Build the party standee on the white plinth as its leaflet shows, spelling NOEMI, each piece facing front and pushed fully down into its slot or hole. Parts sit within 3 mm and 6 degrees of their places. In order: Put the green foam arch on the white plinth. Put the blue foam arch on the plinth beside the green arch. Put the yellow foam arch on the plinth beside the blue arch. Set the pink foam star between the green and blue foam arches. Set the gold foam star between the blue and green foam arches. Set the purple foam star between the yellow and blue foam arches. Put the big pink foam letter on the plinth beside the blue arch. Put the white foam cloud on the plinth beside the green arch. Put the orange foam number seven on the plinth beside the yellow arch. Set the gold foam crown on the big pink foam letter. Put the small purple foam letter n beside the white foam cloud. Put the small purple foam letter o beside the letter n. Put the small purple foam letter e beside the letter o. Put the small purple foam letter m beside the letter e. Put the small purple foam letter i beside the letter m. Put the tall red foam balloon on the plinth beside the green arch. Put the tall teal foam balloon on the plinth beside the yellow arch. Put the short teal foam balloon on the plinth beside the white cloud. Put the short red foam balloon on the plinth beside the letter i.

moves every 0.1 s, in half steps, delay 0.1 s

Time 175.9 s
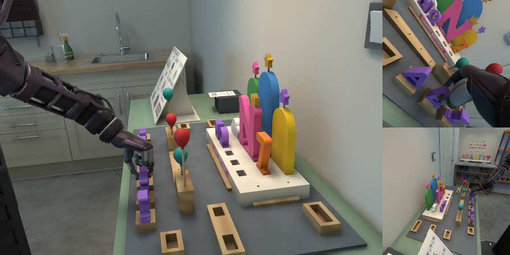C521 R468595423510596476599493514007t513524604i514552605m505537557r492534551l483533546e408511390

R498482502
R500462504
R503440506m500501498r499501498l500501498e518456476
R507424511e527448473
R513418525e534452478
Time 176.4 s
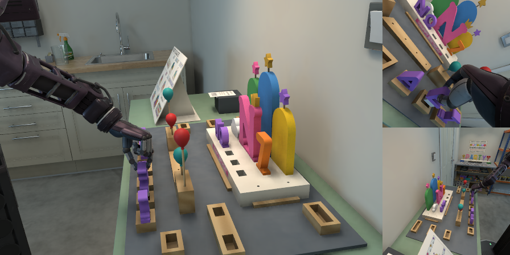C521 R468587424511596476599493514008t513524604i513552605m505537554r492534548l482535543e409506387

R522432542e540478494
R534456563r500501499e546512514
R546488580e548552537
R555514591e544578558
R566524594e545586572
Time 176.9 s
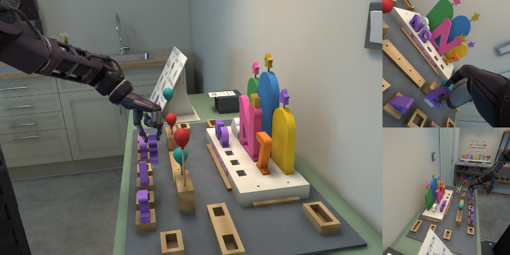C521 R475576436510596475599493514008t513524604i513552605m505538553r491535547l482535543e419504388

R574522593500500502500
R581514588
R587506584
R592498577
R596492571500500500500
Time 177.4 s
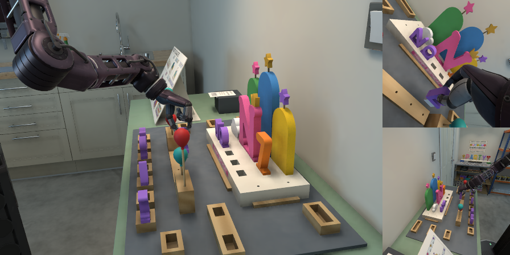C521 R494580457509596475599494514008t513524604i513552605m505538553r491536547l482535543e430523407

R601488562
R603486550
R596490537e561494562
R583502522
R555518509
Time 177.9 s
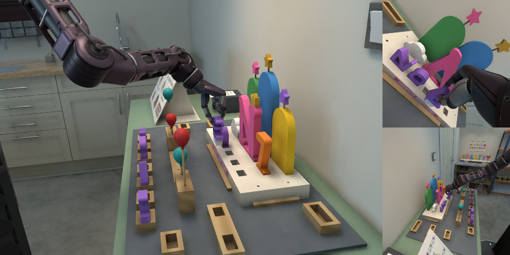C521 R518578470509596475599495514008t513524604i513552605m505538553r491536547l482535543e445527426

R530530501
R510532499
R500524500
R498514500
hold
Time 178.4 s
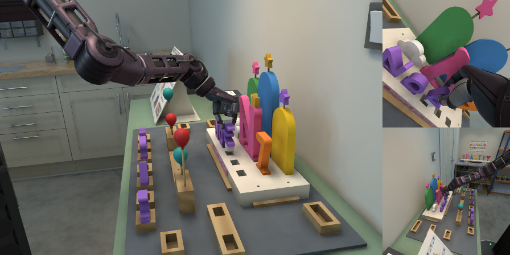C521 R524584471509596475599494514008t513524604i513552605m505538553r491536547l482535543e449527433

hold
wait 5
R496498500
hold
hold
hold
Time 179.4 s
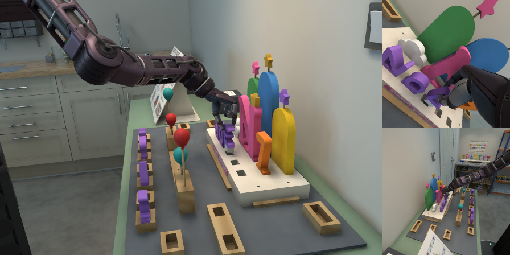C521 R524585470509596475599494514008t513524604i513552605m505538553r491536547l482535543e449527433

hold
R498502502
R498504502
R496508502
R498510502
R498512502
R498510502
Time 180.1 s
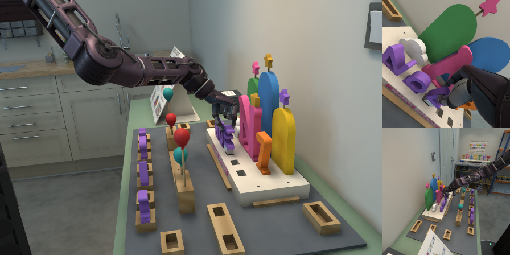C521 R524586470509596475599494514008t513524604i513552605m505538553r491536547l482535543e448528433

R498510500
R498510500
R498510502
R498512502
R498512502
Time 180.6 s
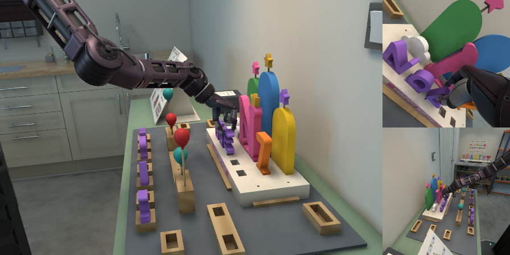C521 R524589470509596475599494514008t513524604i513552605m505538553r491536547l482535543e448528435

R498510500
R498510500
R498508500
hold
hold
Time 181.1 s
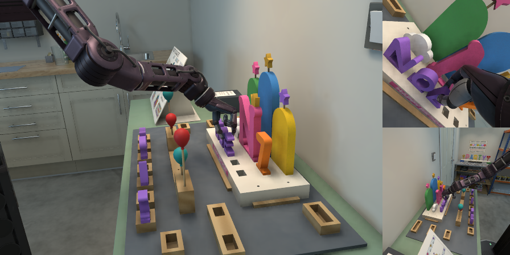C521 R524592471509596475599494514008t513524604i513552605m505538553r491536547l482535543e448529436

hold
R498498500t500506498i501494498
R498496500t499500500i500500501
R498496500t500498500i500502500
Rt500496500i500504500
Rt500492500i500509499m500500502r500500501l500500501
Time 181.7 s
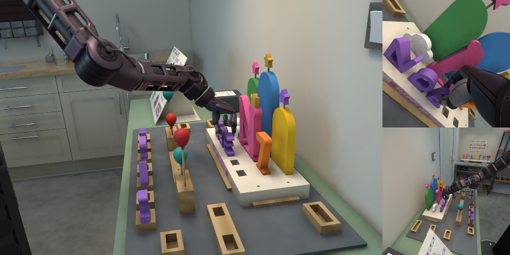C521 R524592470509596475599494514010t513523605i513553606m505538553r491536547l482535543e448529436

Ri500509500m500500503r500497503l500498504
Rt500497500i500506500m500498506r500499505l500499503
Rm500499507r500499503l501498503
R498490502t500499500i500502500r500500502l501499504
R498476502i500501500r500500502
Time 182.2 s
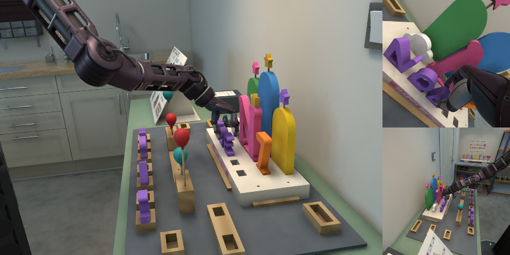C521 R524591470509596475599494514020t513516604i513562605m505536559r492534551l482533546e448529436

R488458501m500500502
R472446499m500500501r500500502
R443450498r500500502l500500501
R415466496502500500500
R394484501504500502500e450502443
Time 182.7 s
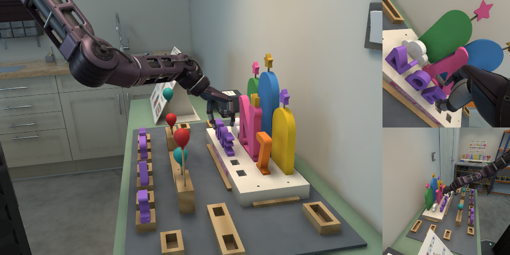C521 R519582470510596475599494514022t513515604i513563605m505536562r492534554l482532549e446528429

R382492508504500502500r500500501e445504449
R379492516504500502500
R380488526506500501500
R383486538506498501500e431526493
R388486545506498499500e386552529
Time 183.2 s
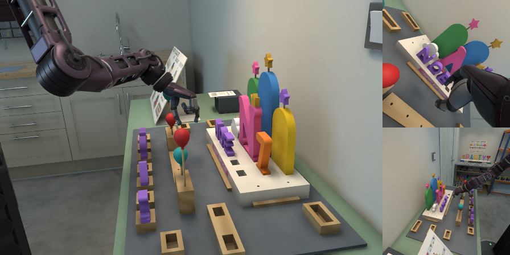C521 R492579472509597479599494514022t513515604i513563605m505537562r492534555l482532550e433530419

R392494549504500500500e359564558
R395504555504502500500e353554575
R402520562e365536582
R418536566e397520575
R438546559500500502500
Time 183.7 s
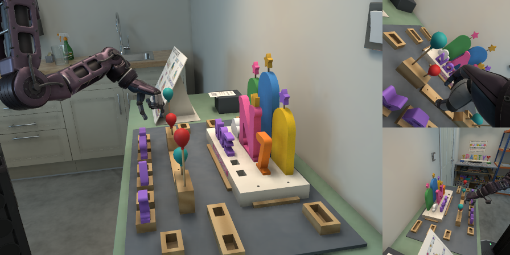C521 R467578484510598484599493514022t513515604i513563605m505537562r492534555l482532550e403541431

R462546540
R482538520
R495528507
R498516504
R498508502
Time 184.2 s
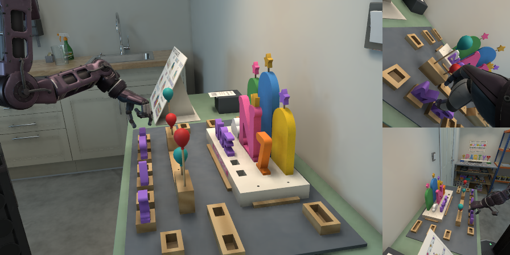C521 R458587493509598484599493514022t513515604i513563605m505537562r492534555l482532550e394542439

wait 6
R500500504
hold
hold
hold
R500514504500500498500t500505500i500495500
R498528504
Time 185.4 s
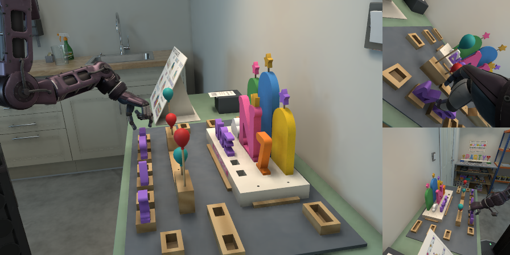C521 R458589493509598484599494514022t513515604i513563605m505537562r492534555l482532550e394542439

R498538504t500505500i500495500
R498536504t500504500i500494500
R500524502t500504500i500494500
Rt500504500i500494500
Rt500504500i500494500
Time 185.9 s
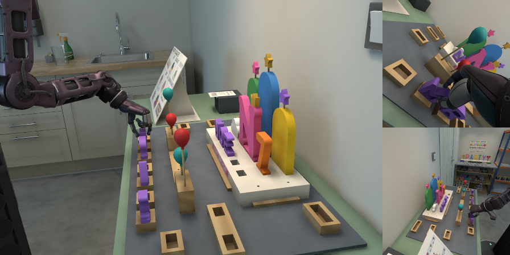C521 R458596493510598484599493514012t513522605i513555606m505537562r492534555l482532550e394543440

Rt500499500
Rt500504499i501495498
Rt501510497i502491496m500500498r500500498l500501498
Rt501515496i502490496m500500497l501500498
Rr500500497l501500498
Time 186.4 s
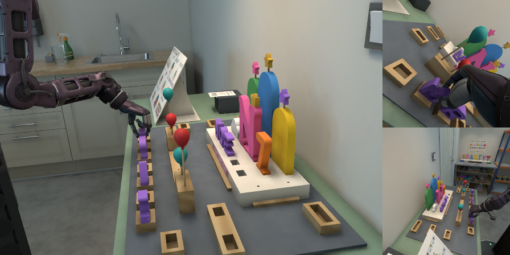C521 R458596493510598484599493514009t513522605i513551605m505537562r492534555l482533550e394543440

Ri501490497m500500497l501500498
Rt501512497r500500498
Rm500500497r500500498l500500498
hold
Ri502489496m500500497r500500498l500500498
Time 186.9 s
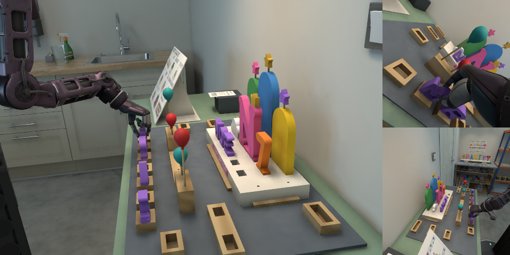C521 R458596493510598484599493514007t513524604i513552605m506537558r492534552l483533547e394543440

R498494504
R498482502m500500498r500500498l500501498
R500462502
R500442500m500501498r500501498
R505424491
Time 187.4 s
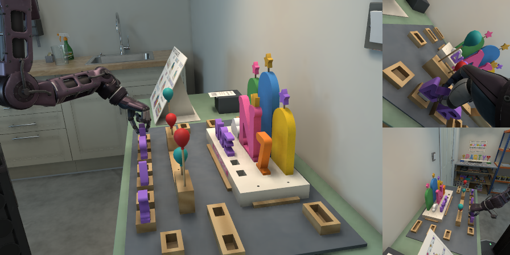C521 R458591493510598484599493514007t513524604i513551605m506537554r492533549l482534544e394543440

R510412477500500500500e510496475
R520418456
R530436435e508490455
R540466416e493486454
R545492405e485484455
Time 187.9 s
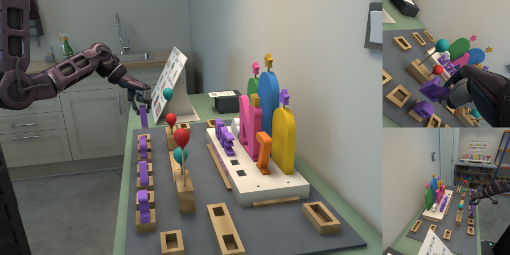C521 R463573483510598484599493514008t513524604i513551605m506538553r492534548l482534544e395541433

R552506400e499480448
R561508403
R576504412
R587496425498500502500
R599486440
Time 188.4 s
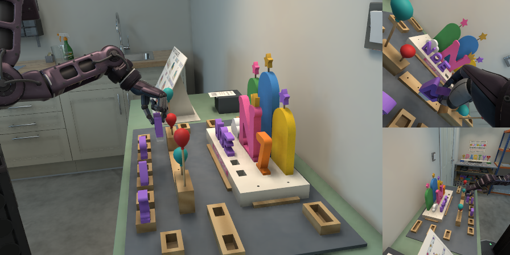C521 R477574460509598484599493514008t513524604i513551605m506538553r492534548l482534544e398536420

R606478457
R609482469
R612490477
R615504480
R613522485
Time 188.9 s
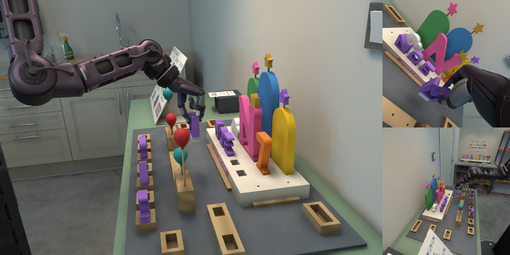C521 R503571450508598484599494514008t513524604i513551605m506538553r492534548l482534544e418533416

R605538489
R594550493t502512497r500501499l500501499
R572550495
R542546498
R518536502
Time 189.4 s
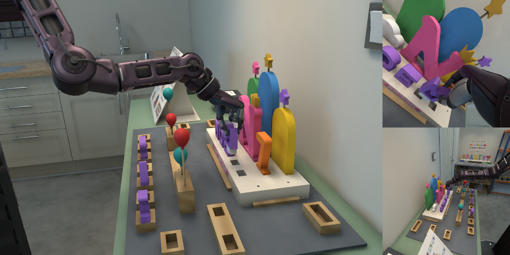C521 R526581447508598484599495514008t513524604i513551605m506538553r492535547l482535543e437531424

R502526504
R498514502
R496506502
hold
hold
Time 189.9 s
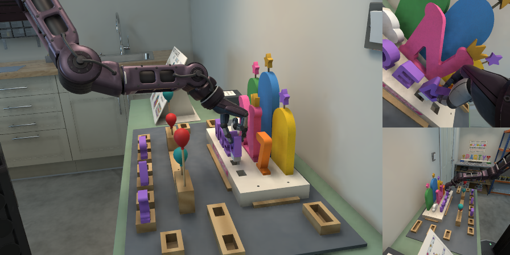C521 R528585448508598484599494514008t513524604i513551605m506538553r492535547l482535543e439531428

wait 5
R496498500
hold
R498498500
hold
hold
R498500502
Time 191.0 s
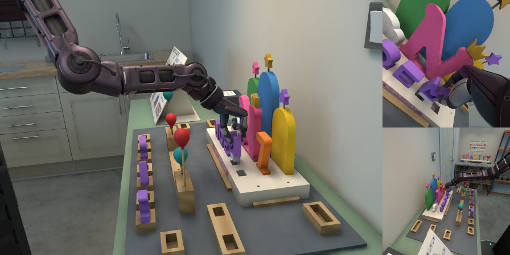C521 R527585448508598484599494514008t513524604i513551605m506538553r492535547l482535543e439531427

R496502502
R494504503
R494508503
R496510502
R498512502
R500512502
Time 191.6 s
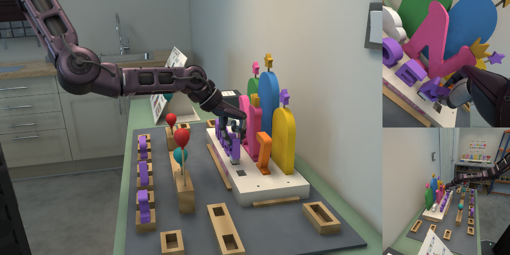C521 R527587448508598484599494514008t513524604i513551605m506538553r492535547l482535543e438532428

R498512500
R498510502
R498510502
R498510502
R498510502
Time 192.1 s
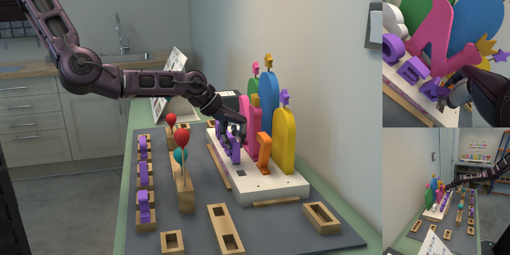C521 R527590448508598484599494514008t513524604i513551605m506538553r492535547l482535543e439532429

R498510502
R498512502t501512496i501490497r499501500
R498510500
hold
R498502500
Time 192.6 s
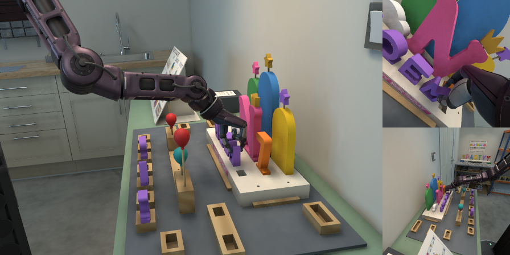C521 R527593448509598484599494514008t513525604i513552605m506538553r491536547l482535543e439532430

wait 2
R498498500t500507498i501493498
R498496500t500501500i500499500
R498496500t500498500i500502500
Rt500496500i500504500
Rt500493500i500509500m500500501r500499501l500500501
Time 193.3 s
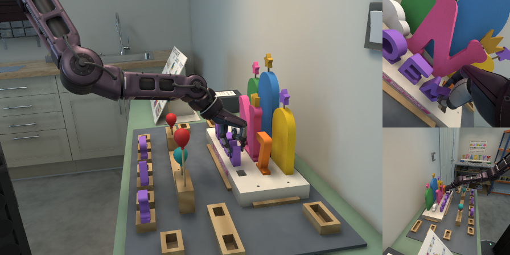C521 R527592448508598484599494514010t513523604i513553606m506538553r491536547l482535543e439532430

Rt500493500m500500502r500498503l501498502
Rt500496500m500498506r500499505l500499503
Rm500498506l501498504
R498490502t500499500i500502500m500499506r500500502l500499505
R498476502m500501504r500500502
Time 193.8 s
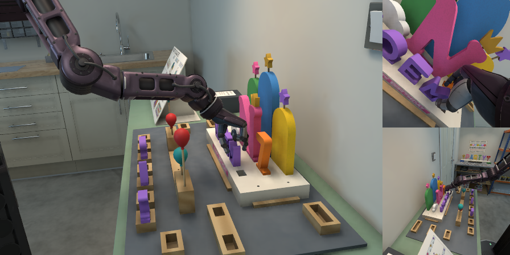C521 R527592448508598484599494514020t513516604i513562606m506536559r491534552l482533547e439532430

R496452498
R489428495r500500502
R475410488502500502500r500500502e484482443
R456404478
R434416466
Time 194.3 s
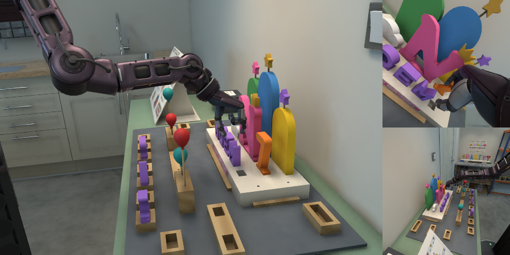C521 R525580447508598484599494514022t513516604i513564606m506537562r491534554l482532550e437530423

R415438458502500504500
R403460453
R395476450505500506500
R392484448
R394490448505500506500
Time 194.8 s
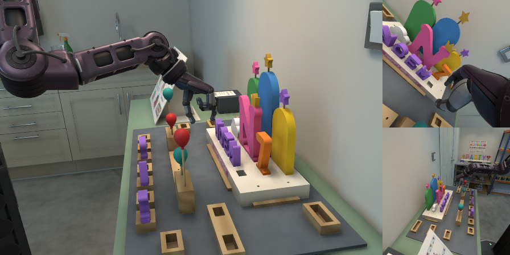C521 R505566437507599486599495514022t513516604i513564606m506537562r491534555l482532550e421526406

R392494446
R394500446503500506500
R402512442502500504500
R419530436504500504500
R442548425502500504500
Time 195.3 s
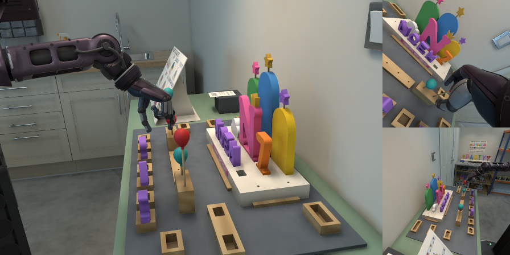C521 R478566422503599490599498515022t513516604i513564606m506537562r491534555l482532550e395517396

R468564417502500504500
R485572415
R496574422
R498566442
R499554466
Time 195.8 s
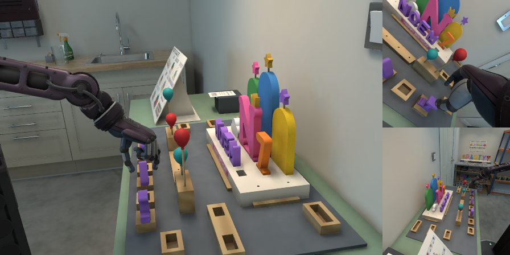C521 R472580404501600492599500515022t513516604i513564606m506537562r491534555l482532550e388510392

R499538486
R500524498
R500512502
R500506504
hold
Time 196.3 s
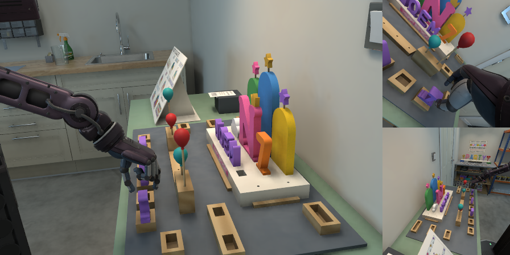C521 R472589399502600492599500515022t513516604i513564606m506537562r491534555l482532550e391511392

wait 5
R502498504
hold
hold
R502500504
hold
hold
R496512504t500504501i500494500
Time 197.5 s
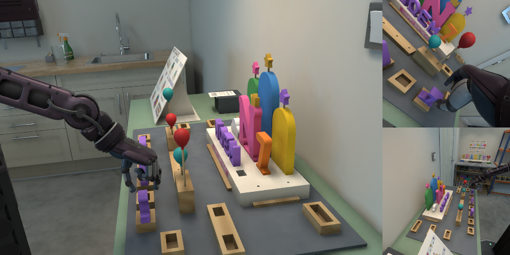C521 R472589399502600492599500514022t513516604i513564606m506537562r491534555l482532550e392512392

R493524507
R495532507t500504500i500494500
R496530504t500506500i500494500
R500520504t499506500i500494500
Ri500494500
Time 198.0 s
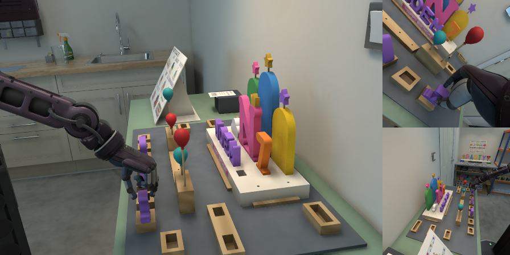C521 R471594400502600492599500514014t513520605i513557606m506537562r491534555l482532550e392514394

Rt500505500i501493500
Rt501504499i501496499
Rt501509497i501492497m500500499r500500499l501501499
R500500502t501513496i502489496m500500497r500500498l501500498
Rt501513496i502488496
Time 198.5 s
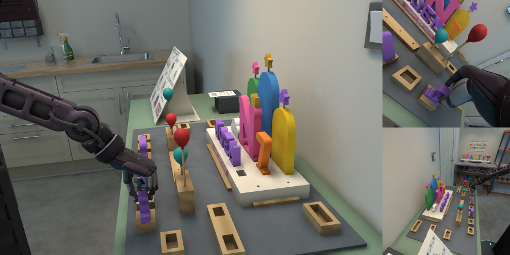C521 R471595400502600492599500514009t513523605i513552606m506537562r491534555l482532550e392515394

Rt501513496i502487496m500500497r500500498l501500498
Rm500500497r500500498l501500498
Rr500500498
Rm500500497r500500498l500500498
hold
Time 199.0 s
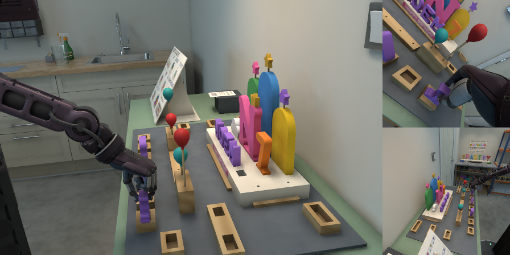C521 R471595400502600492599500514007t513525604i513552606m506537556r492534551l483533546e393515394

Rm500500498r500500498l500500498
R500492502m500500498r500501498l500501498
R500482502
R500462504
R502442504m500501499r500501498l500501499
R512426503
